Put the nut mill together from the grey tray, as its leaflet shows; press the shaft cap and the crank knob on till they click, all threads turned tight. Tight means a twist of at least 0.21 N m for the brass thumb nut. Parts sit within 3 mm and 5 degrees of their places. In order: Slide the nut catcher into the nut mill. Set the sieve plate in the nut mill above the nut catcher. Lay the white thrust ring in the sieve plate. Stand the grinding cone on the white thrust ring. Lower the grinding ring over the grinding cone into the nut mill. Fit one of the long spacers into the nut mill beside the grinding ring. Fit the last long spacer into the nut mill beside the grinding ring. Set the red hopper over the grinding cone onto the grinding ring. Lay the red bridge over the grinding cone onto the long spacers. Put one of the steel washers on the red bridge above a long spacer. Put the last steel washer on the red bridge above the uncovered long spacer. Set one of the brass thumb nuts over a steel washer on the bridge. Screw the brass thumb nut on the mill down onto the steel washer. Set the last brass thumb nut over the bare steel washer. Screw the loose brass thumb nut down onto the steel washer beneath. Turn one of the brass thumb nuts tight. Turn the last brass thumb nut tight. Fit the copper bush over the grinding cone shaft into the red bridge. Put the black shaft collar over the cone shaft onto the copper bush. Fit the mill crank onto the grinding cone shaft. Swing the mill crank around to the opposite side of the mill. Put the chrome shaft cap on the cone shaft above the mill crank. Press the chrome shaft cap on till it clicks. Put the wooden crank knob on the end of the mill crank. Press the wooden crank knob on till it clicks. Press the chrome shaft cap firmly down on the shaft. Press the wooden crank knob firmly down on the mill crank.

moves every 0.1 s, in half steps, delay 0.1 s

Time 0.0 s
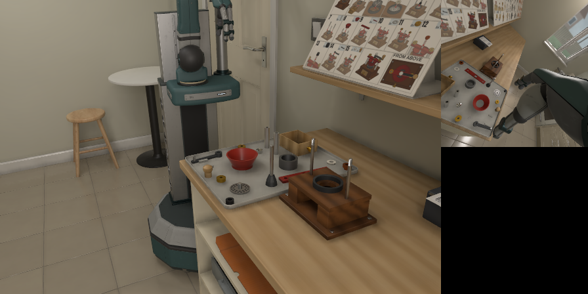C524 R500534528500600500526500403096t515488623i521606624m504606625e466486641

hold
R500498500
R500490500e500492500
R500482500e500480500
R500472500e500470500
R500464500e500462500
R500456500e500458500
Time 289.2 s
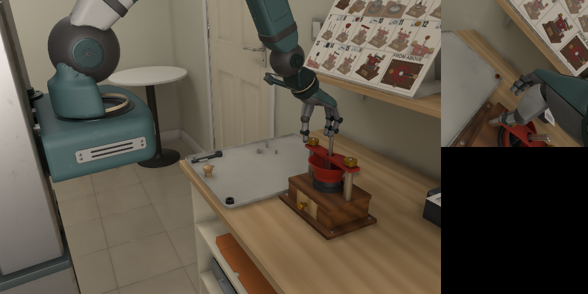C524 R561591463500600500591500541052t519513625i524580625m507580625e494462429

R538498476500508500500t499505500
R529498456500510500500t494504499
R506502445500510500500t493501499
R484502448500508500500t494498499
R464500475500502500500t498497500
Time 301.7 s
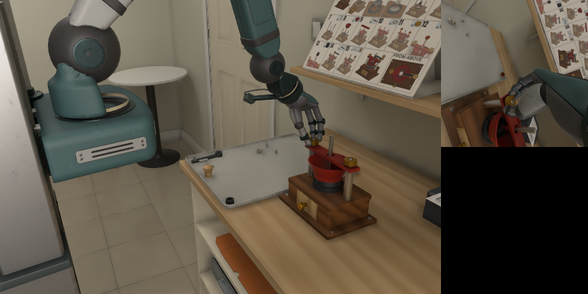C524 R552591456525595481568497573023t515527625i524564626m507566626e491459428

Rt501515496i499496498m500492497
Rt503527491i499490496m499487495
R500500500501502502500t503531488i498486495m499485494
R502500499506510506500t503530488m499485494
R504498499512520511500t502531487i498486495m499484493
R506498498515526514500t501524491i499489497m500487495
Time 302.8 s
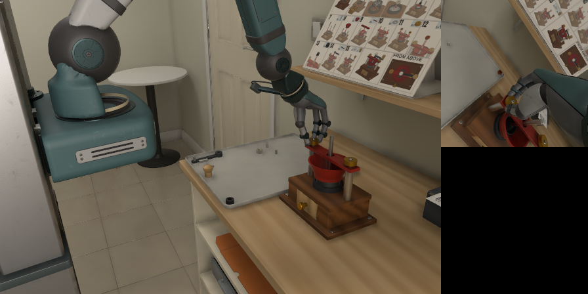C524 R552591456506600495588497548017t513531624i524561624m508565625e491459426

R504500492522532509500i497489495
R504500492522532507500
R503500490522532507500t510532486i497489496m497481492
R503500490524532507500
R502500489525532504500t513532486m497480492
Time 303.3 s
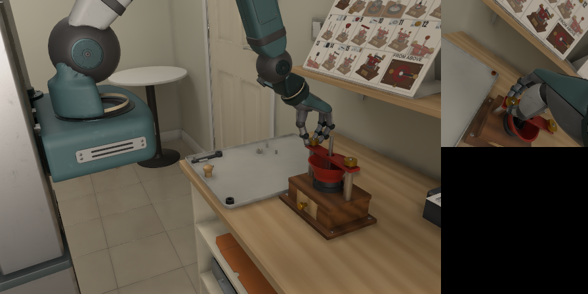C524 R552591456500599513597497522016t509532623i524560624m509567625e492459425

R502502489524532502500
R500502487522528503500t515532486m497478491
R500502489518522502500
R502502489511514500500t516532486m496477490
hold
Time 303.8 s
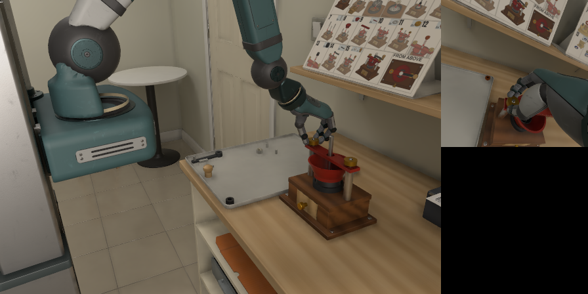C524 R552590456504595531600496500017t509532623i524560624m509567626e493460425

Rt517532485i497489495
hold
R501500496501502502500t511533485i496486494m500482492
hold
Rt502528489i497487495m501487495
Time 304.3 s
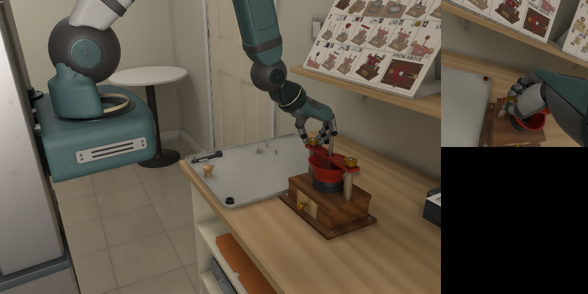C524 R553591455504595531600496499016t521532624i524563625m504563624e494460425

Rt500512496i499494498m501494498
Rt499499500i501500500m500501500
Rt499497500i501503500m499503500
Rt499496500i501505500m499504500
Rt497490500i500509500m500509500
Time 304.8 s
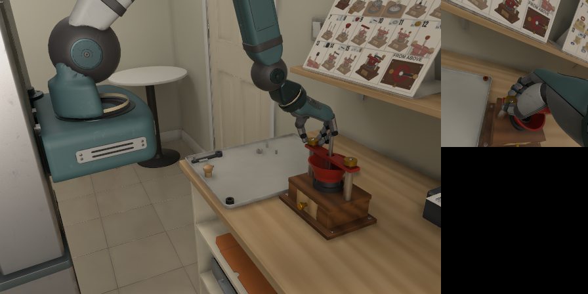C524 R553591455504595531600497498021t521529624i524566625m504566624e494460425

Rt496492500i499508500m502509500
Rt495495500i499503500m502505500
Rm502500501
hold
hold
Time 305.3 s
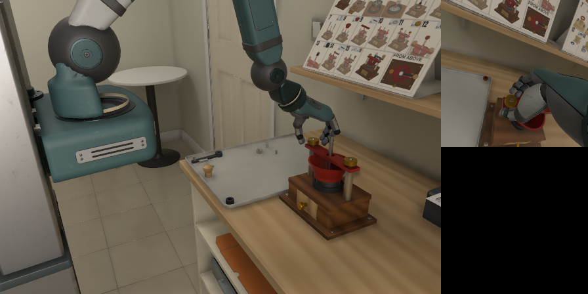C524 R553591455504595531600497498037t516521624i524572625m506573625e493460425

hold
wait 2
R500468500
R501436497497498499500
R504428486490492497500
R512442473483486493500
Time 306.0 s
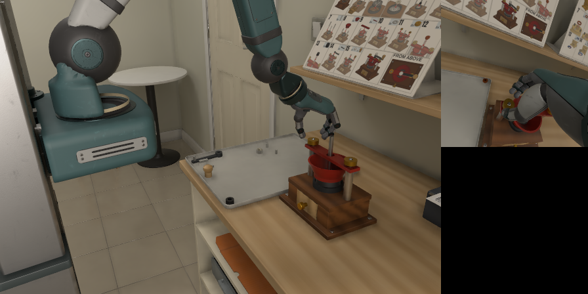C524 R553582454504595530600496499036t516521624i524572625m507572625e486454421

R519470464476482493500
R521490459474478492500
R521504457471476491500
R521506457471476491500
R521508457471476491500
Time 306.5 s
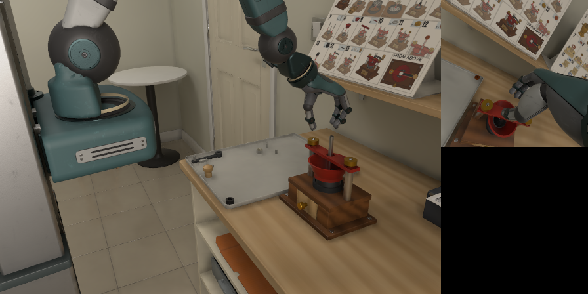C524 R558577444507599509598491519036t516521624i524572625m507572625e484452417

R520508455472478493500
R520510455472476493500
R520510455472476493500
R519512457470476494500
R519516457473478495500
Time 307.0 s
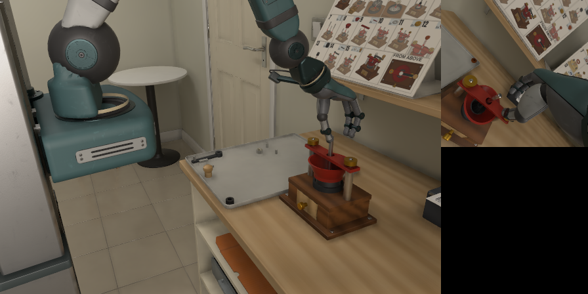C524 R563580431515598484590493544036t516521624i524572625m507572625e488454414

R516532467480482497500
R511546477486488496500
R504548488493494498500
R501538496
R499520498
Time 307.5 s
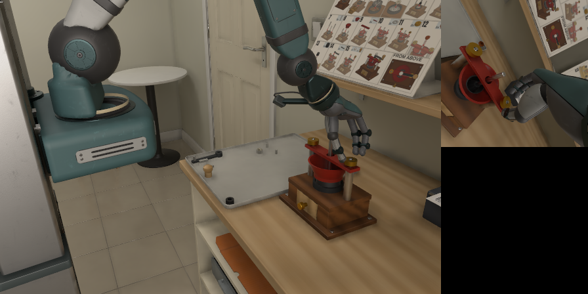C524 R566590425519595475585497553036t516521624i524572625m507572625e496460414

hold
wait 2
R498500501
Rt499505500i500497501m500495500
R499500503
Ri500496500m500494500
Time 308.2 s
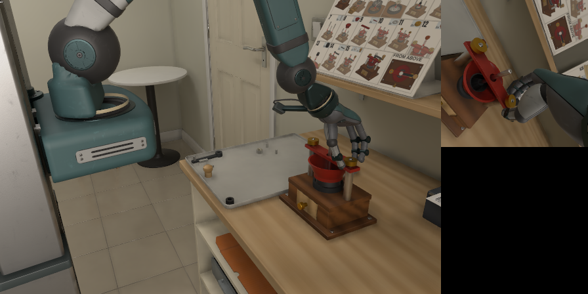C524 R566591425519595475585497553032t515523624i524571625m507570626e497461414

Rt500504500i500494500m500494500
Rt500504500i500494500m500494500
Rt500504500i500495500m500500499
Rt500501500i500499500
Rt501511497i499493498m499492497
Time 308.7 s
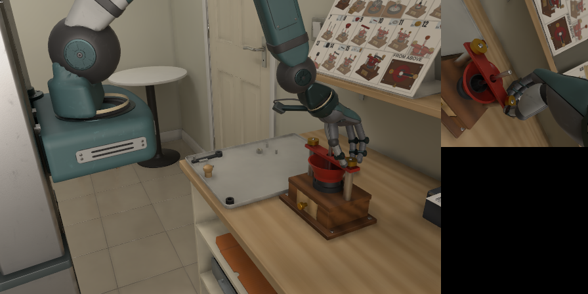C524 R566591426519595475585497553020t515529624i524564626m506565625e497461414

Rt502523492i498488496m499485495
Rt502523492i498487496m499485495
hold
R501498497508510504500t503524491i498487495m499485494
R501498496516520509500i498487496
R502498495520528510500t503525490i498487495
R502498495522530509500t504529489i498485495m500483493
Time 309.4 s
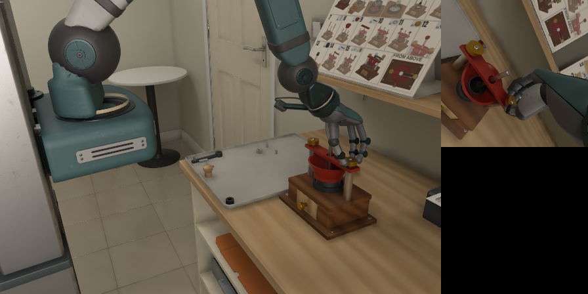C524 R566591426513597480590497544018t514530624i524563625m505564625e497460414

R502498495522530507500t505531487i497483494m500482492
R502498493522530507500i497484494
R502498493521530505500t508532486
R502498493523532505500
R501498491522532503500
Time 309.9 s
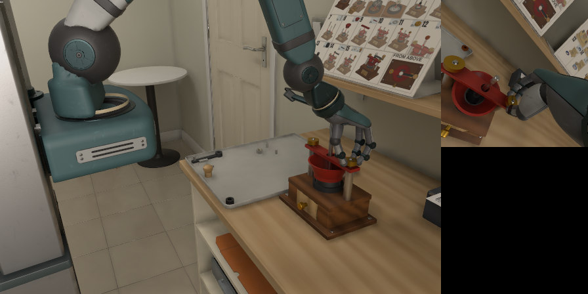C524 R566591426504600499599496515016t510531623i525561625m505564625e497460412

R499498492522532503500
R499498492523532500500t512531487
R499498492523532498500
R499498490525530498500
R497500492525530498500t514531487i496483493
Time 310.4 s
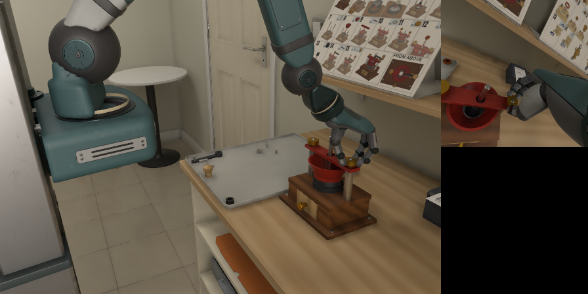C524 R566591425505598517599496490016t509531623i525562625m505564625e497461411

R498500494520526497500
R496500495516520497500
R497500497509512497500t515531486
hold
hold
